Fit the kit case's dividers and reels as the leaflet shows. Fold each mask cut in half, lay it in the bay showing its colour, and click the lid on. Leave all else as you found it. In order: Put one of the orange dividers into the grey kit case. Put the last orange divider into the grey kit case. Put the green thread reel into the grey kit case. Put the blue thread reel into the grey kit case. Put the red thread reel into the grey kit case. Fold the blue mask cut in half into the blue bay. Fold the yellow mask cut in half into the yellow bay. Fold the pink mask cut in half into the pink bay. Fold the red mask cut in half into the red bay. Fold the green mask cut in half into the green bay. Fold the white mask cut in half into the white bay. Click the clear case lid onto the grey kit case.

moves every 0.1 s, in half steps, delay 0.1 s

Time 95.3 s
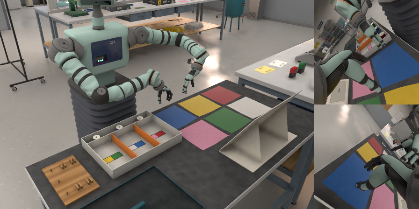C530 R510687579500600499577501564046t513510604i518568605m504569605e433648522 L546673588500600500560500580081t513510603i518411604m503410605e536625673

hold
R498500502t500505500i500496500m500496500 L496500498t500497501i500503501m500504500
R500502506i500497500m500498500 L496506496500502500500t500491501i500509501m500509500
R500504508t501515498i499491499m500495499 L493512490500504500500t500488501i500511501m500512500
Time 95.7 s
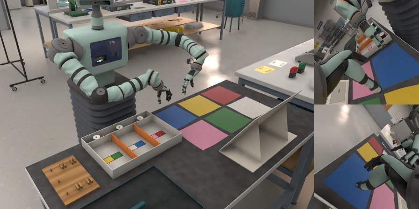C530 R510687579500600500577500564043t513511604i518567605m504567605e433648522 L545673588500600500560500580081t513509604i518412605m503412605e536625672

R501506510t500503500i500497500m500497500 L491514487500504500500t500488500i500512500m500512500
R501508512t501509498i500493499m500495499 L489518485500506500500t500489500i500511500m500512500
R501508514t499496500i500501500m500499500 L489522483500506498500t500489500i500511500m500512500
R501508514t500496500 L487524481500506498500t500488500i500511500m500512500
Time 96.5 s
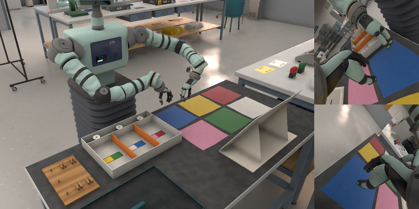C530 R512692585500600500577500564035t513516604i518562605m504563605e434650527 L541684580500600500567500574041t513486605i518434606m504433605e536634664

R501510514e510490505 L489524481500506498500t500499500i500502500m500502500
R501510514e510492507 L489524481500508498500t500494499i500505499m500503499
R503510514e511492509 L487522481500508500500t500503500i500497500m500500501
R503510514e511492509 L487524481500506500500
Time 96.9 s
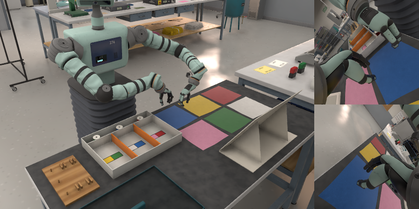C530 R512695588500600499577500564035t512516604i518563605m504563605e437648528 L539690576500600500571500570031t513482604i518439605m504437605e536639659

R501510516e511492509 L489524481498506498500m500499500
R501510516e511492509 L487524481498506498500
R501510514e511492509 L487522481500506500500
R501506512e511490509 L489518483
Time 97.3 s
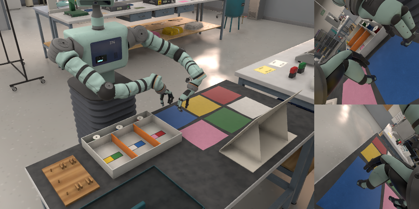C530 R514698591500600500577500564035t512516604i518563605m504563605e439646530 L537696571500600500574500567035t513484604i518437605m504437605e535644654

R501506510e510490507 L491514487500504500500
R500504508e508490506 L491510491500504498500
R500502506e508490504 L494508494
Re504492502 L496502496
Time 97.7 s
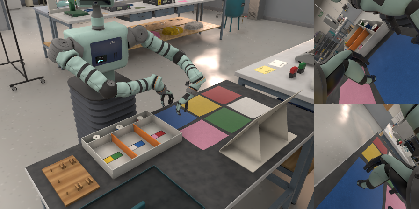C530 R514700593500600499577500564035t512516604i518563605m504563605e441644532 L536700568500600500576500565035t513484604i518437605m504436605e534647650

R496498500502500500500
R496496500
hold
hold
hold
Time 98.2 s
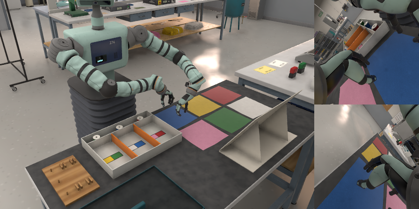C530 R514700594500600500577500564035t512516604i518563605m504563605e441643532 L536700568500600500576500565035t513484604i518437605m504436605e534648649

hold
hold
L498494502
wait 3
R498502500 L498502500
R498506500e506492502 L498506500
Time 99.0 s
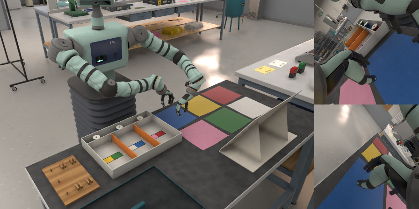C530 R514700594500600500577500564035t512516604i518563605m504563605e441643532 L536700568500600500576500565035t513484604i518437605m504436605e534647650

R496510500e508488502 L496510500
R498514498e506494504 L496514500
R498518500e502502508 L498520500500502500500
R498522500 L500524498
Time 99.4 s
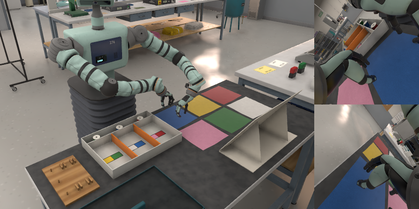C530 R514703593500600500577500564035t512516604i518563605m504563605e442642532 L536703568500600500576500565035t513484604i518437605m504436605e533649649

R498524500 L498524498
R496522500 L498522500
R498520498 L498518500
R498516500 L498516500
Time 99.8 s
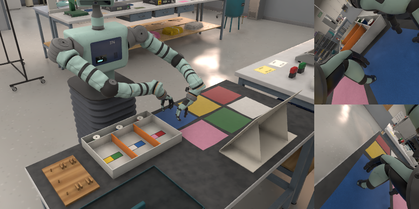C530 R514709593500600500577500564035t512516604i518563605m504563605e442644534 L536709568500600500577500564035t513484604i518437605m504436605e532652647

R496510502 L498512500
R498506500498500498500 L498506500
R498502500 L498502500
R496498500500500500500
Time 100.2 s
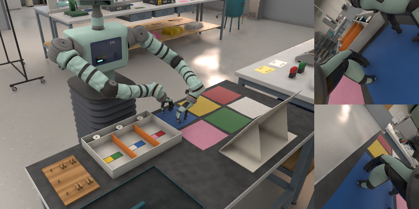C530 R515712593500600500576500564035t512516604i518563605m504563605e442646536 L536712568500600500577500564035t513484604i518437605m504436605e531653646

hold
hold
hold
R498500500 L496498500
L496500500
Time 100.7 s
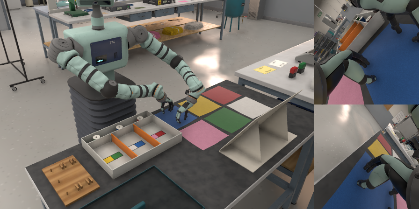C530 R515713593500600500576500564035t512516604i518563605m504563605e441646536 L536713568500600500577500564035t513484604i518437605m504436605e531653646

R496500500 L498502500
R496502500 L498502500
R498502500 L498502500
R498502500 L498504500
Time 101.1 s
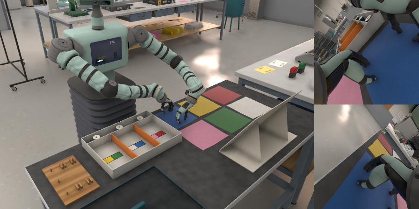C530 R514713593500600500576500564035t512516604i518563605m504563605e441646536 L536713568500600500577500564036t513484604i518437605m504436605e530654646

hold
Ri500501501m499500501 L498502500
hold
Rt501500501
Ri501502500 Li500500501
Rt501500500m500501500 Lt499500501
R498502498i501503500
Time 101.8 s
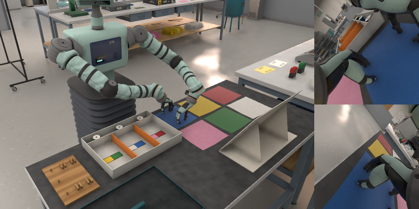C530 R515713593500600500576500564035t512515605i518563605m503562605e441646536 L536713568500600500577500564036t513485604i518437605m504436605e530654646

Ri500501500m500502500 Li500499500
Rt501503500i500497500m500498500 Lt500497500i500504500m500502501
Rt501505500i500495500m500495500 Lt500494500i500507500m500504501
R498500500 Li500506500
Rt500505500i500495500m500495500 L500502502t500493500i500508500m500506500
Rt500505500i500494500m500495500 Lt500493499i500503499m500506499
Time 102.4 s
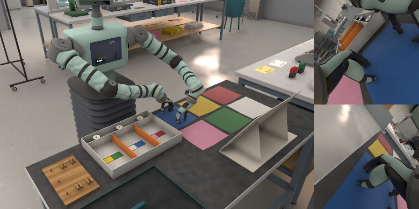C530 R514713593500600500576500564031t512517605i518562606m503559605e441646536 L536713567500600500577500564031t513483605i518439606m504439606e530654646

Rt500505500i500494500m500495500 Lt500493499m500506499
Rt500506500i500493500m500495500 Lt500493499m500506500
Rt500505500i500498499m500495500
Rt500505500m500495500 Lm500505500
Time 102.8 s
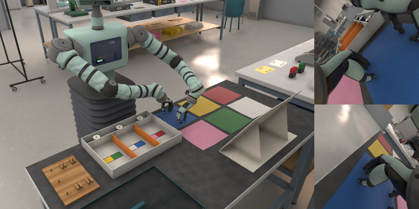C530 R515713594500600500576500564022t512522605i518560606m503554605e442646536 L536713568500600500577500564023t513478605i518441606m504445605e530654646

Rt500505500m500495500 Lt499500500m500506500
Rt500506500m500495500
Rt500506500m500495500 Lm500506500
Rt500507499i500501500m500495500 Lm500506499
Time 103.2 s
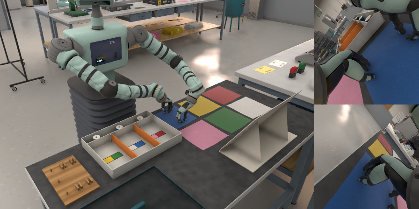C530 R514713593500600500576500564015t512526605i518558605m503548605e441646536 L536713568500600500577500564020t513478605i518442605m504451606e530654646

Rt500508499m500495500 Lm500504499
Rt500504499m500495500 Lt501486497i500507499m500504498
R500500500t500503499m500495500 Lt502475492i499515496m500506497
Rt501510497i500497500m500498499 Lt504467486i499520493m500508495
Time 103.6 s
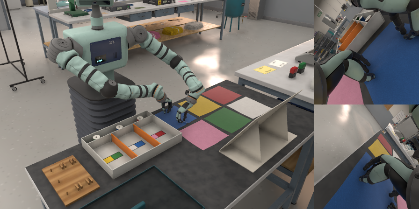C530 R514713593500600500576500564011t512528606i518559605m503542606e442646536 L536713568500600500577500564016t512478605i518443605m504455605e530654646

Rt502521492i499489497m501496496 L496502500m501509496
Rt504531486i499482495m501493495 Lt503483491i500510496m501507497
Rt503527485i499483494m501493495 Lt502487493
Rt502518490i500489496 L496496500t499509505i500497503m499499503
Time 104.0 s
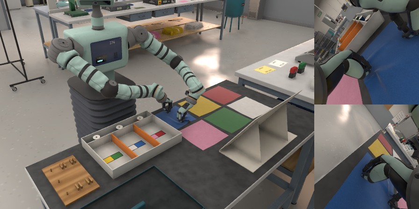C530 R515713593500600500576500564000t515543601i517551603m504538603e442646536 L536714568500600500577500564000t514458599i518453603m504461602e530654646

Lt499507505i499498503m499500503
Rt502513492i499488495m500497499 Li499499502
Rt502513492i499487495m500498500 Lt499501502i500502501m500501501
Lt499498501i500503500
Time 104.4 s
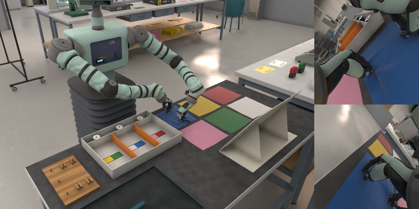C530 R515713593500600500576500564000t514548599i518551604m504534600e441646536 L536713568500600500577500564000t513464603i518454605m504462605e530654646

Rt498489506i500501502m499508505 Li500504501
R498496500t497480505i500500502m499515504 L498500500t499503500i500498500m500490500
R498492500t498477504i499505501m499519503 L500496500t499512500i500491500m500483500
R500488500t498476502i500512500m499527503 L500492500t499518499i500484499m500481500
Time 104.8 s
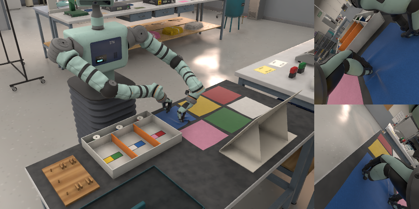C530 R515713593500600500576500564000t515542602i518552605m504537603e441646536 L536713568500600500577500564000t514464605i518455606m504461605e530654646

R500486500502500498500t499477501i499516500m500522501 L500488500498500502500t499523499i500480499m500483500
R498486500t500478501i500517500m500520501 L500486500t500520499i500482499m500484500
R498488500t500479501i500517500m500516500 L500486500t500518500i500483500m500484500
R500488500t500483500i500514500m500516500 L500488500498498500500t500517501i500483501m500482501
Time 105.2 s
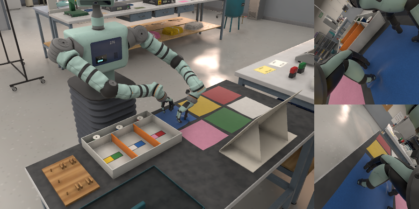C530 R515711593501600501576499564039t513514604i518567606m504565606e441646535 L537712568499600499577501564035t512485604i518436605m504439605e531653646

L500492500m500485500
R496496500502500500500 Lt500508500i500493500
hold
hold
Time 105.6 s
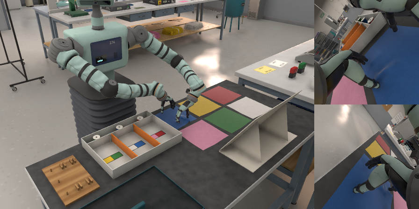C530 R515710593501600501576498564070t513498605i518580606m504580606e442645535 L537710567499600498576502565069t512501605i518420606m504421605e531653647

hold
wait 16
R498500502 L496500502
R498504502500500498500 L496504502
R498506500 L498504500
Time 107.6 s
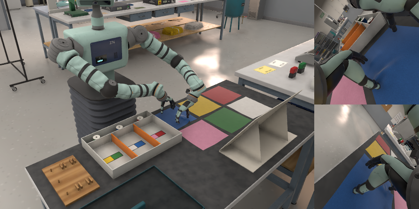C530 R515711593501600502576498564071t513497604i518581606m504581606e442645535 L537711568499600498576502565071t512502605i518419605m504419605e531653647

R496506500 L498504500
R496506500 L496504500
R496506500 L496504500
hold
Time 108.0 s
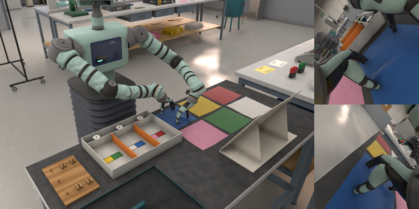C530 R515713593502600502576498564071t513497604i518581606m504581606e441647536 L537713568499600498576502565071t512502605i518419605m504419605e530654647

L498498500502500500500
R498496500
hold
hold
R498500500 L498498500
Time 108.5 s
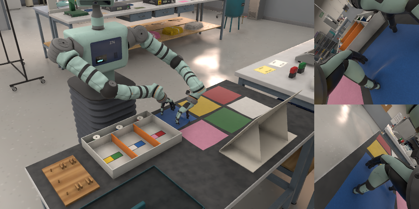C530 R515713593502600502576498564071t513497604i518581606m504581606e441647536 L537713568499600499576502565071t512502605i518419605m504419605e530654646

L496500502
R496498500 L496502502
R496500500 L498504500
Rt500501500
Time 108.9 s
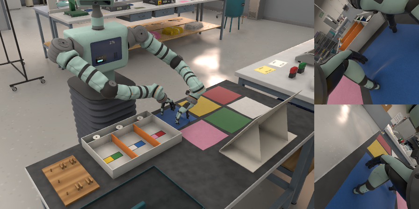C530 R515713593502600501576498564071t513497604i518581606m504581606e441647536 L537713568499600499576501565071t512503604i518419605m504419605e530654646

R498500500 Lt501499500
hold
R498502500
R498500500t501501500
Lm499499501
Rm500500499 Lt501498501
hold
Rt502501501
hold
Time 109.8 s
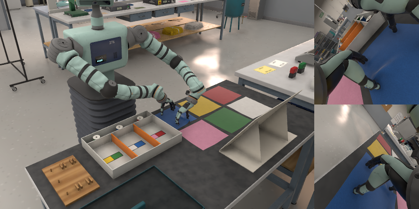C530 R515713593501600501577498564071t512497604i518581606m504581605e441647537 L537713568499600499576502565071t512503605i518419605m504420605e530654646

Rt501505501i500499500m500496501 L498504500500500502500t501497500i500503500m500502500
Rt501505500i500497500m500494501 Lt501496500i500505500m500504500
R498500500500500498500t501504500 Li500505500
Rt501504500i500497500m500495500 Lt500494500i500505500m500505500
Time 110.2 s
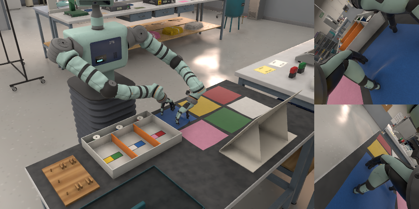C530 R515713593501600501576498564067t512498604i518579606m504577605e441647537 L537713568498600499577502564069t512503604i518423605m504420605e530654646

Rt500506500i500497500 L498502502
Ri500497500 L498502502500500500500t500493501
R498502500i500497500 Lt500498501m500505500
Rt500503501i500502500m500499500
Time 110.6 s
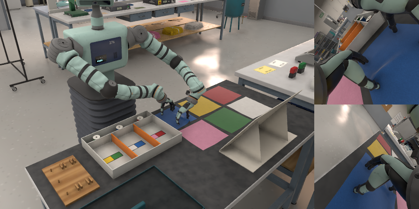C530 R515713593502600501576498564064t512499604i518575606m504575605e441647537 L537713568498600499577502564066t512502604i518426605m504421605e530654646

Rt501508501i500499500m500498500 Lm500505500
R498500500t501512501i500496500m500496500 Lt501495501i500502500m499500500
Rt501513501 Lt501490501i500505500m500501500
Ri500496500 Lt501487501i500507500m500502500
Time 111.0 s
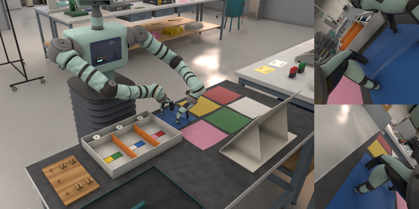C530 R515713593502600501576498564060t512501604i518573606m504573605e441647537 L537713568499600499577501564065t512502604i518427605m503424605e530654646

Rt501512500i500497500m500497500 L498504500i500505500
Rt501512500 Li500504500m500503500
Ri500498500 Lt501488500
Rt501511500i500498500m500497500 Lt501488500m500503500
Rt501508500i500499500m500498500 Lt501488500m500503500
Rt501507500 Lt501488500i500504500m500504500
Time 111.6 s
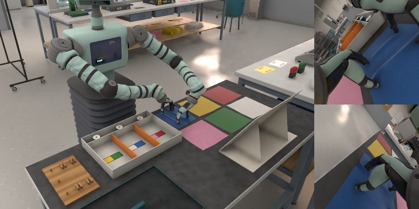C530 R515713593502600501576498564051t512505605i517569606m504569605e441647537 L537713568499600500577501564058t512499604i518433605m504425605e530654646

Rt501506500i500501500 Lt501488500m500505500
Rt500505500
Rt500504500i500502500 Lt501490500
hold
Rt501509500i500498500m500498500 Lt501488500i500505499m500503500
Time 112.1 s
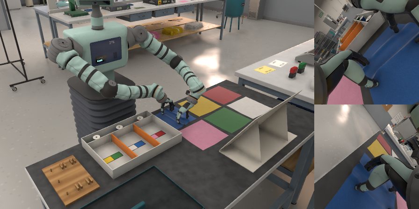C530 R515713593502600501576498564052t512505605i517570606m504569605e441647537 L537713568499600499577501564053t512497604i518434605m504428605e530654646

R498502500t501512499i500495499 Lt501487500
Rt501513499m500498499 Lm500504500
Rt501513499i500496499m500497499 L496502500i500502500
Rt501513499i500496500m500496499 Lt501487500
